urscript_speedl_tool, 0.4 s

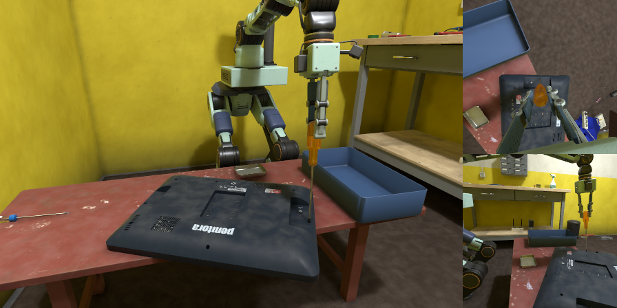R 197 182 642, 2 99 -16, 7 -17 -98, 32. Camera 443, 0 36 93, 100 1 0

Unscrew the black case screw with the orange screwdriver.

speedl(in_tool([-0.008, -0.025, 0.000, 0.01, -0.01, -2.13]), a=5)
rq_move(255)
